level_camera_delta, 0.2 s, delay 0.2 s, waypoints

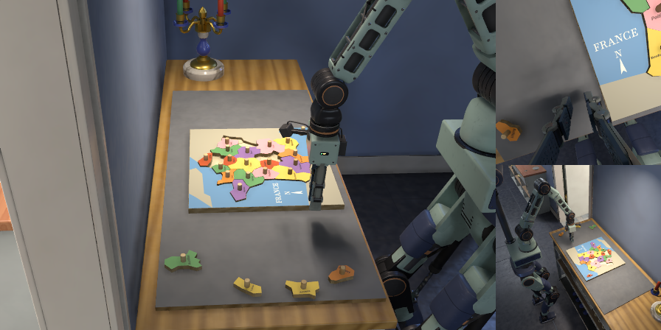R 178 764 1021, 0 100 0, 2 0 100, 25. Base. Camera 1650, 2 55 83, 100 -3 0

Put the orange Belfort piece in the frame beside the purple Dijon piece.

R530500390499574500501 B500500500
